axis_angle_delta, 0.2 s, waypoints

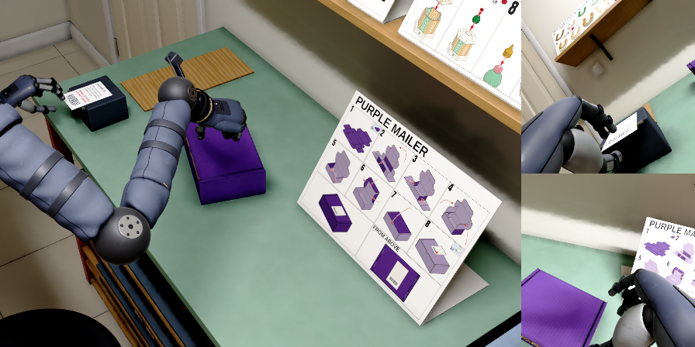R 555 -125 216, 5 38 -92, 99 -13 0, 51, tips 15 2 125, 15 92 126, 7 44 74, -10 41 66, -21 39 59. L 282 323 88, 74 11 -66, -65 -10 -75, 24, tips 15 -27 124, 24 -66 125, 6 -66 125, -10 -40 66, -21 -39 60. Base. Camera 96 -1261 1182, 33 67 -67, 90 -44 -1

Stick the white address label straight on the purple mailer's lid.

right position: 0.0 -0.1 0.0; thumb: 0.0 0.1 0.0; index: 0.0 -0.1 0.0; middle: 0.0 0.0 0.0; ring: 0.0 0.0 0.0; little: 0.0 0.0 -0.1
left position: 1.6 0.1 -0.6; rotation: 0.32 -0.95 0.00 1.4; gripper: 2.4; thumb: 0.0 0.0 0.0; index: 0.0 0.0 0.0; middle: 0.0 0.0 0.0; ring: 0.0 0.0 0.0; little: 0.0 0.0 0.0
